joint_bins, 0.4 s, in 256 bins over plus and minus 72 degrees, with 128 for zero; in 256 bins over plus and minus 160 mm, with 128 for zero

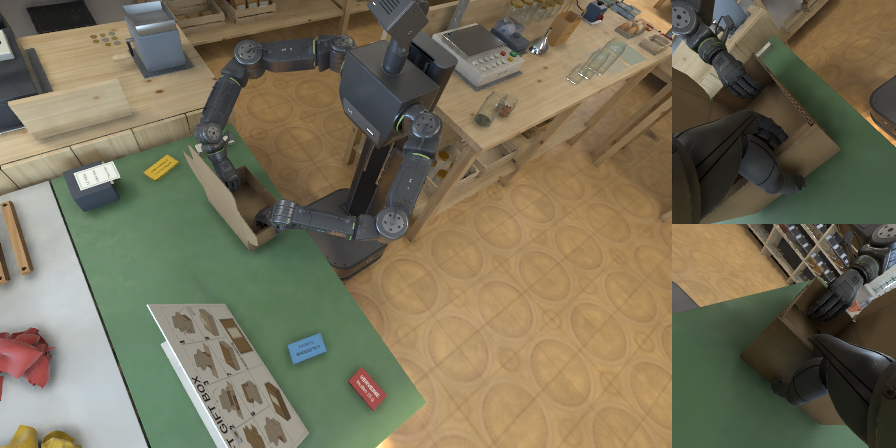R joints 82 35 -106 70 129 -54 -79, 550 -131 17, 2 -1 -100, -10 99 -2, 5, tips 13 32 103, 18 50 104, 4 50 104, -10 50 101, -24 50 92. L joints 64 35 -73 84 89 -65 -43, 526 96 36, -1 11 -99, -9 99 11, 49, tips 12 -9 104, 18 -73 106, 4 -69 105, -10 -68 102, -23 -70 92. Torso joints 690. Base. Camera 842 604 1036, -43 -34 -84, -79 59 16

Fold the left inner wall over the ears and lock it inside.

128 128 128 128 128 128 128 0 128 128 128 128 128 128 128 128 128 128 128 128 128 128 128 129 128 126 128 129 128 128 90 129 122 128 128 129 128 129 129 128 128 130 128 128 130 128 128 128 128 128
